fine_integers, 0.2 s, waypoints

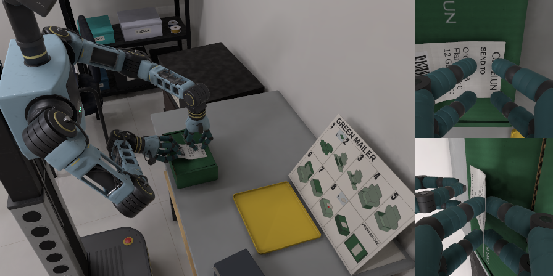R 405 14 884, 90 1 -44, -44 0 -90, 0, tips 18 -4 131, 19 7 130, -19 5 131, -19 -7 130. L 490 18 892, 0 1 -100, 100 1 0, 13, tips 18 15 132, 19 -14 131, -19 -15 131, -19 15 131. Base. Camera 254 -968 1815, 20 72 -66, 96 -28 -2
40484,1392,88417,-15369,15280,-9568,0,1845,-431,13081,1857,736,13027,-1857,512,13056,-1857,-664,13016,48981,1757,89236,-22102,-22261,-79,1284,1844,1479,13151,1857,-1425,13136,-1857,-1499,13083,-1857,1457,13089,0,0,0

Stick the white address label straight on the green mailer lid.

40508,1384,88435,-15371,15276,-9578,0,1845,453,12659,1857,-365,12496,-1857,-701,12453,-1857,441,12453,48961,1799,87327,-22141,-22285,-112,1259,1844,1457,13168,1857,-1488,13111,-1857,-1539,13081,-1857,1437,13134,-4,-1,-1
